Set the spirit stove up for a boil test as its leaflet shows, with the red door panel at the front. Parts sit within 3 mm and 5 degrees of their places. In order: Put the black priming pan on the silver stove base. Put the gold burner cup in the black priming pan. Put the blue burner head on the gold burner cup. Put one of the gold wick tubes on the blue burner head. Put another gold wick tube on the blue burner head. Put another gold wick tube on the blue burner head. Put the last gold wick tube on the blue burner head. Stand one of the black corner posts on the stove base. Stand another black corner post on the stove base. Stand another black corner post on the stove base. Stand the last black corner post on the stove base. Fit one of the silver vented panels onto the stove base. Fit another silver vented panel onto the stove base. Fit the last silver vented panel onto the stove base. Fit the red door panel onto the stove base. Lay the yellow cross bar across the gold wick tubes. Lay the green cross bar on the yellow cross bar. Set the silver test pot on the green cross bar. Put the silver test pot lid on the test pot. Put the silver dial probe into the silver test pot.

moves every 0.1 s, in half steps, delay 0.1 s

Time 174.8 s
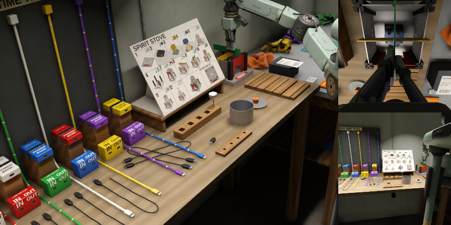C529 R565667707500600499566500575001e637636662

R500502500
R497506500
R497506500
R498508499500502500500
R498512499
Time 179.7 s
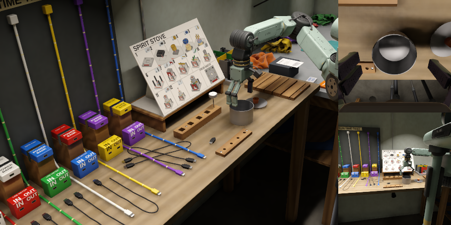C529 R560684600500600500566500575120e629632659

hold
hold
R500518500
R500536500
R500540500
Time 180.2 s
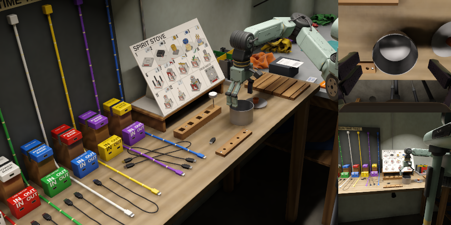C529 R560685600500600500566500575120e628634659

R502536501
R500532500
R500528500500500500468
R500518500
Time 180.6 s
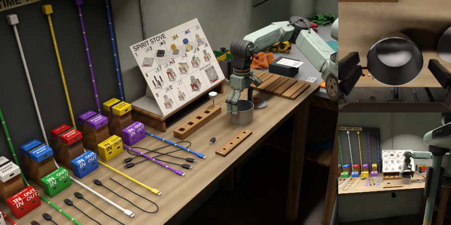C529 R560693600500600499566500575120e628637660

R500508500
R500504500
hold
hold
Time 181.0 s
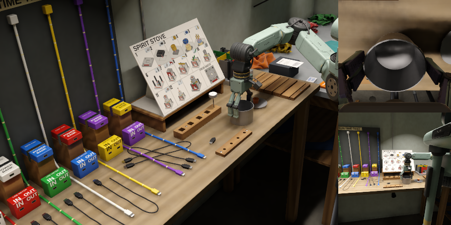C529 R560696600500600500566500575101e627639661

hold
hold
R500500500500500500492
hold
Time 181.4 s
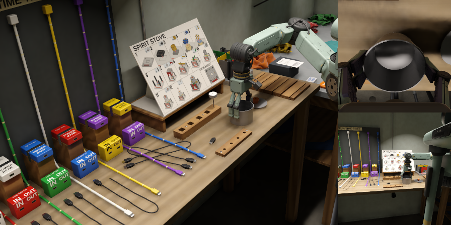C529 R560696600500600500566500575095e627639661

hold
R501488508
R504476518500502500500
R507464543500504500500
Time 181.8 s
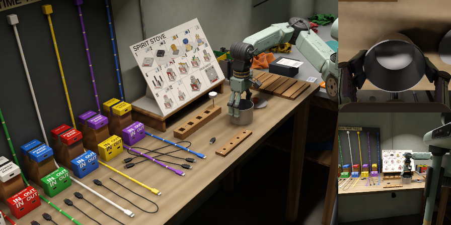C529 R560694601500600499566500575094e628638661

R513456570500504500500
R517448593500506500500
R521440608500508500500
R520436613500508500500
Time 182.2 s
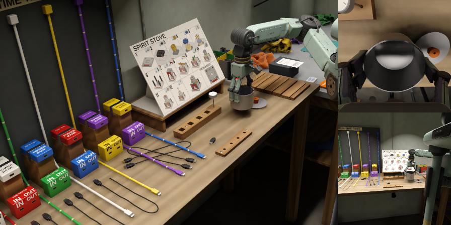C529 R563686614500600499568501573094e639637663

R518436612501506498500
R516434612503506500500
R513432612503508500500
R506432618501508498500
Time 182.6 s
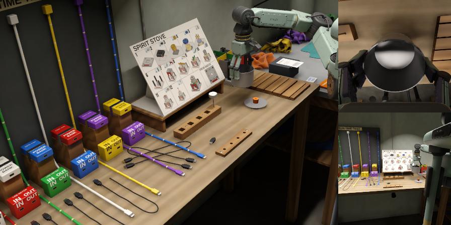C529 R567671641500600499572501569094e651636663

R500438620501508498500
R492454624503508500500
R486470625503510500500
R479484627503510500500
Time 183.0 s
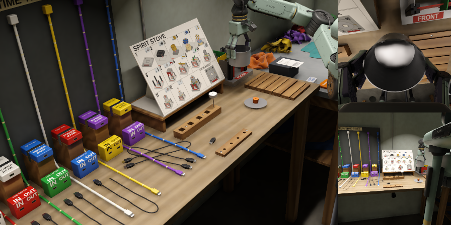C529 R568659667500600498576501565094e651633662

R475496629503508500500
R472506630503508500500
R472512627504508501500
R473514612504508501500
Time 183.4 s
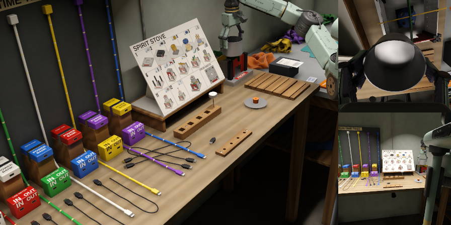C529 R563658694501600497580501559094e640632661

R477514590504506501500
R485518556504504501500
R492518527
R496512509
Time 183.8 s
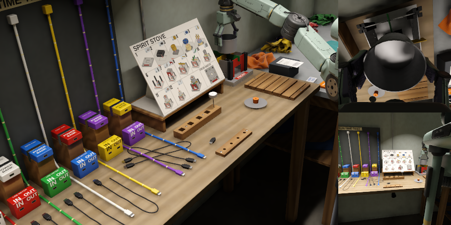C529 R560662711500600498583501556094e625633658

R498504503
hold
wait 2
R500504497
R500508497
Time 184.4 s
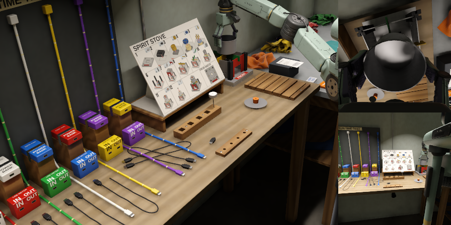C529 R560663711500600499583500556094e625634658

R500510500
R500508500
hold
hold
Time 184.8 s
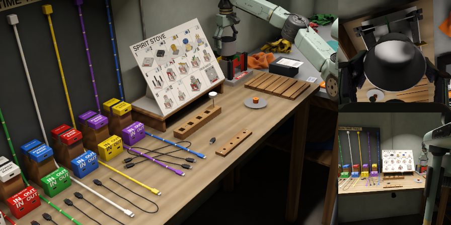C529 R560665711500600499583500556094e626635659

hold
R500502500500500500517
hold
hold
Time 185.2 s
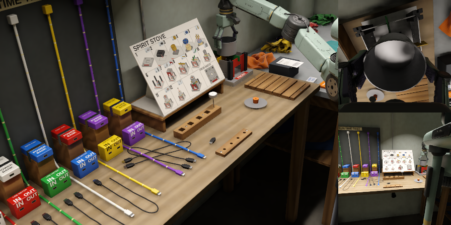C529 R560665711500600499583500556095e626635659

hold
hold
hold
R500496500
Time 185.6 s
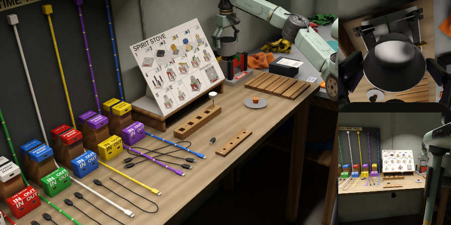C529 R560665711500600499583500556112e626635659

R500478500
R501458498500500500460
R503442492500500500460
R507440480500500500460
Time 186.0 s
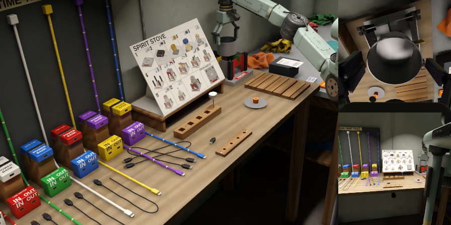C529 R560661711500600499583501556111e624633657

R514454455500500500460
R526474432500500500460
R534490413502500501460
R536508399502500501464
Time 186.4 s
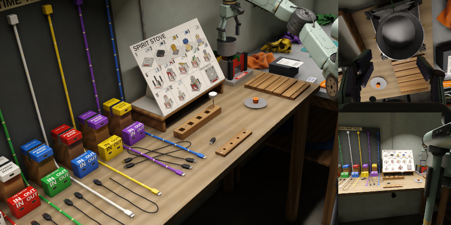C529 R564651700500600500583500556079e631628658

R537524385502500501500
R535538384502500504500
R531552383504500505500
R524564388504502505500
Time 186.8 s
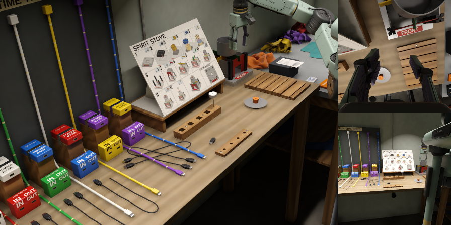C529 R571657676497600504583500556054e652630661

R521572396506502505500
R522580398506500505500e546522502
R523584397505500506500
R526584399504500505500
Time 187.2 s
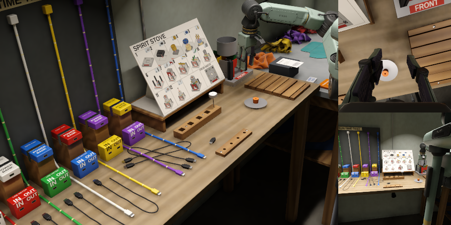C529 R575672654494599511583499556048e664635662

R526576406502500504500
R526566416502500504500
R521554433
R514540458500500500500
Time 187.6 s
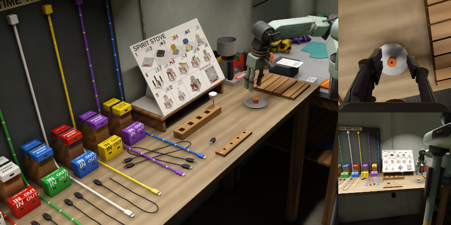C529 R580687636490598514583500556048e668639662

R506528479
hold
R501504498
hold
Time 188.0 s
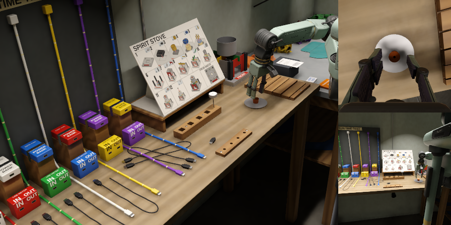C529 R581692632491599514583500556048e668641663

hold
hold
R498516499
R498532499
R498536499
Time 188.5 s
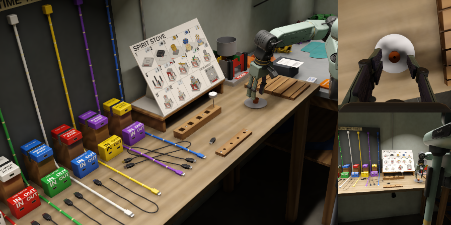C529 R581694631491599514583500556048e668641663

R498528499500500500469
R501518498
R500510500
hold
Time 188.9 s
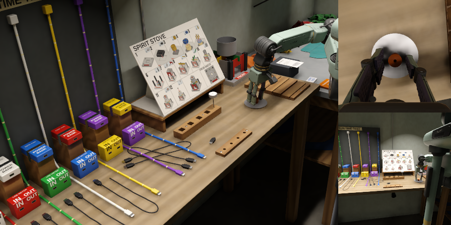C529 R581700631491599514583500555042e667644664

hold
hold
hold
hold
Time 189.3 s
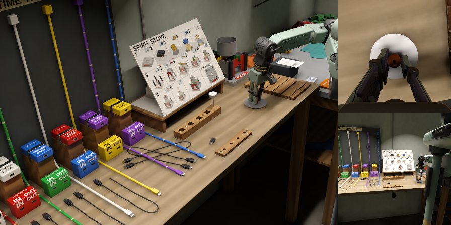C529 R581700631491599514583500555023e667644664

R500500500500500500493
R500500500500500500504
hold
hold
